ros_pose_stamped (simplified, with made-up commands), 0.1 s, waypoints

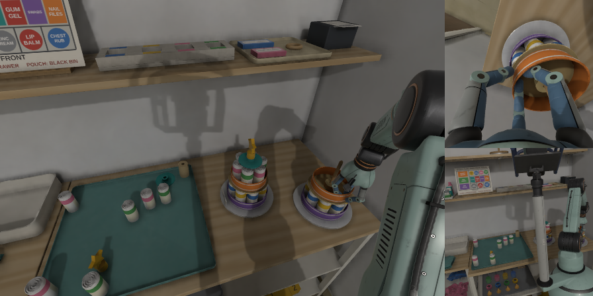R 325 -394 146, 3 -1 -100, 99 -16 3, 17, tips 0 -18 146, 13 8 145, -13 8 145. Base. Camera 52 178 730, 72 -29 -63, -37 -93 0
pose: {position: {x: 0.3250, y: -0.3941, z: 0.1455}, orientation: {x: 0.761, y: 0.649, z: 0.009, w: 0.013}}
gripper: {position: 0.0165}
thumb: {thumb_x: 0.0000, thumb_y: -0.0180, thumb_z: 0.1461}
index: {index_x: 0.0131, index_y: 0.0078, index_z: 0.1455}
middle: {middle_x: -0.0133, middle_y: 0.0081, middle_z: 0.1453}
base: {forward: 0.0000, left: 0.0000, turn_left: 0.000}

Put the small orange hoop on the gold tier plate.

pose: {position: {x: 0.3247, y: -0.3939, z: 0.1460}, orientation: {x: 0.760, y: 0.650, z: 0.009, w: 0.011}}
gripper: {position: 0.0335}
thumb: {thumb_x: 0.0000, thumb_y: -0.0261, thumb_z: 0.1466}
index: {index_x: 0.0214, index_y: 0.0125, index_z: 0.1470}
middle: {middle_x: -0.0216, middle_y: 0.0127, middle_z: 0.1464}
base: {forward: 0.0001, left: 0.0001, turn_left: 0.000}
